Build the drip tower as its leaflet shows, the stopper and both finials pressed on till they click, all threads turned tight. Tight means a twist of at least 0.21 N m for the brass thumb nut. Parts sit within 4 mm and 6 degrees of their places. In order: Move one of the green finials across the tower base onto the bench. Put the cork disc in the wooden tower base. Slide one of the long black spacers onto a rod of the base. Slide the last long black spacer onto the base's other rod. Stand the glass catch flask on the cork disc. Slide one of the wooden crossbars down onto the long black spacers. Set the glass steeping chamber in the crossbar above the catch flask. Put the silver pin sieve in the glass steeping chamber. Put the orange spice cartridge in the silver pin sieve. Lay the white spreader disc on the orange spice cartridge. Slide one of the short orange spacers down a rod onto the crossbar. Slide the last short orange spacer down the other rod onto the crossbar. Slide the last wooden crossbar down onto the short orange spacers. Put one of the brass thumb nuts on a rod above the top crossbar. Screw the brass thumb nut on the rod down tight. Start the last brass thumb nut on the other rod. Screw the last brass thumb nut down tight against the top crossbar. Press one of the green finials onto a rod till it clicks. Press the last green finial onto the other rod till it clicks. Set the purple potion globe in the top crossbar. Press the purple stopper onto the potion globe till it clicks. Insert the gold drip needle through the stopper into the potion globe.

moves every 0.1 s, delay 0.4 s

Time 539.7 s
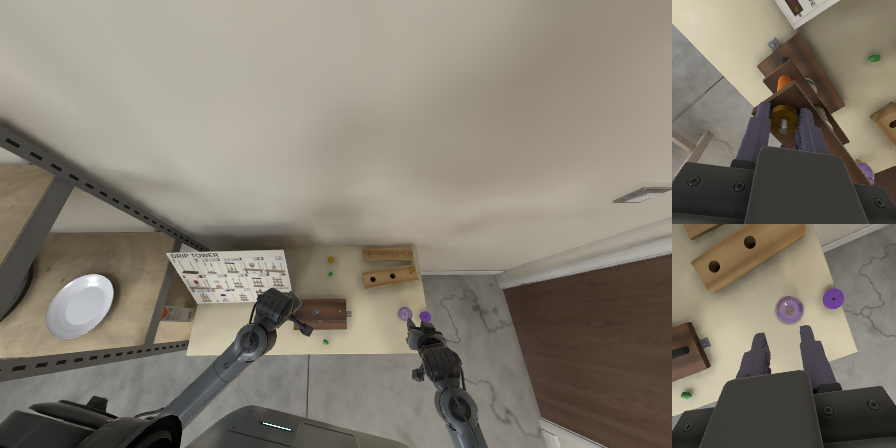C566 R568704248508591541598500482033e578629139 L465694256500600500585500552029e407640187 E511566

L500500500500554500500
L500500500500554500500
L500500500500554500500
L500500500500554500500
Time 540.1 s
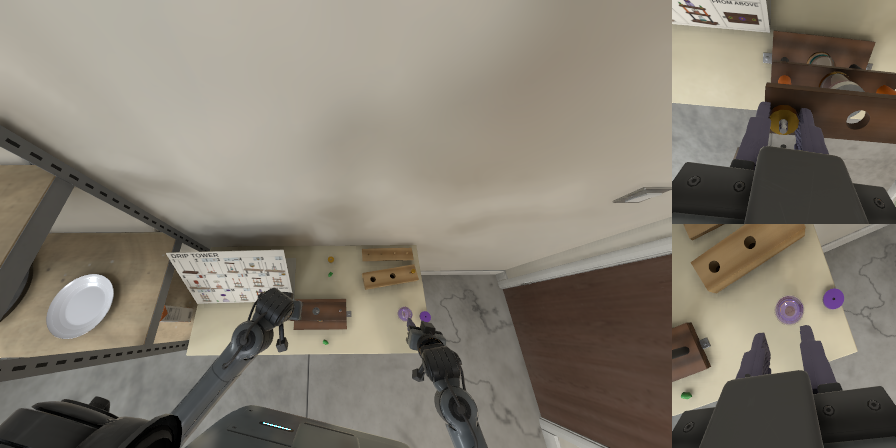C566 R568704248508591541598500482033e578629139 L465694256500600500598500483029e411640183 E511566

L500500500500554500500
L500500500500554500500
L500500500500554500500
L500500500500554500500
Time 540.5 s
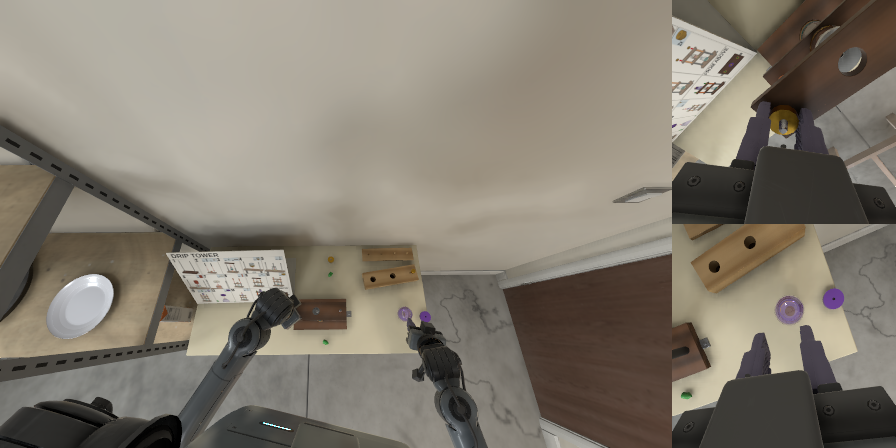C566 R568704248508591541598500482033e578629139 L465694256500600500554500416029e417640179 E511566

L500500500500554500500
L500500500500554500500
L500500500500554500500
L500500500500554500500
